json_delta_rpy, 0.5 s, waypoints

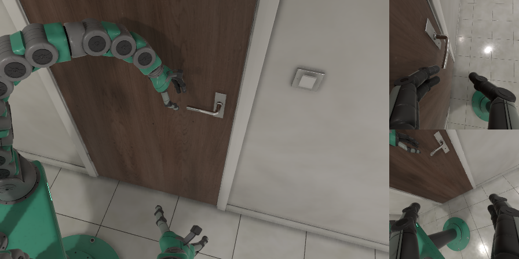R 512 -294 1164, 36 62 -70, 52 -75 -40, 126, tips 0 -75 146, 12 74 147, -12 74 147. L 693 146 1120, 41 -21 -89, -59 -80 -9, 54, tips 0 37 146, 12 -34 147, -12 -34 147. Camera 397 -583 2098, 25 50 -83, 91 -42 2

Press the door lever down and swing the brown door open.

{"right": {"position": {"x": 0.0, "y": -0.2, "z": 0.1}, "rotation": {"roll": 0.1, "pitch": 0.0, "yaw": 0.0}}, "left": {"position": {"x": 50.1, "y": -12.1, "z": -25.0}, "rotation": {"roll": 16.2, "pitch": 0.0, "yaw": -1.0}, "grip": 0.44, "thumb": {"thumb_x": 0.0, "thumb_y": -0.4, "thumb_z": 0.1}, "index": {"index_x": 0.0, "index_y": -0.5, "index_z": 0.2}, "middle": {"middle_x": 0.0, "middle_y": -0.5, "middle_z": 0.2}}}
